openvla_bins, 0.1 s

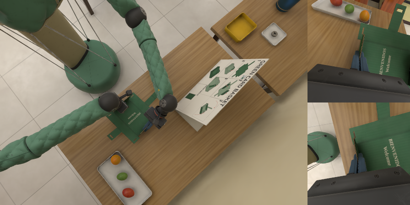R -172 3 946, 11 3 99, 72 69 -10, 2. L -44 142 919, -55 67 50, -72 -68 11, 1. Camera 1759, 0 -16 -99

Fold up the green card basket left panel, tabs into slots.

130 125 127 116 117 130 0 131 125 126 118 119 129 1
